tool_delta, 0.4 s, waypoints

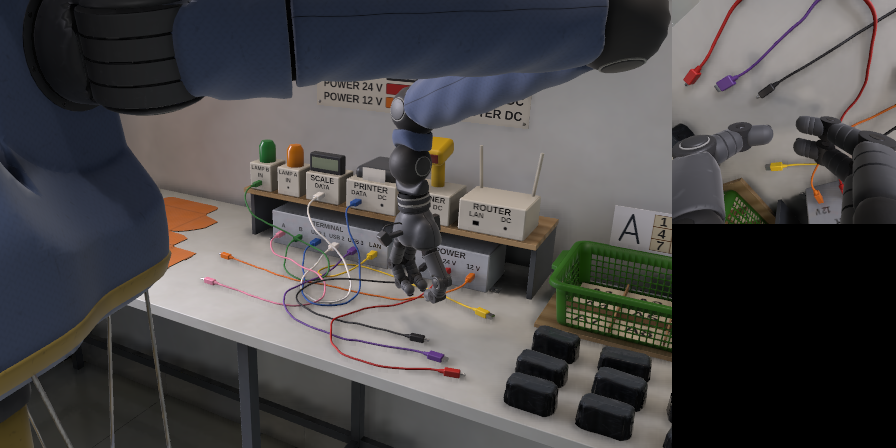R 169 589 1189, 13 99 -1, -46 7 88, 25, tips 0 -24 159, 15 23 160, -15 23 160. Base. Camera 662, 0 35 94, 100 0 0

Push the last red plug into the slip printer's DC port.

R530414500501502550499t500500500i500500500m500500500 B500500500
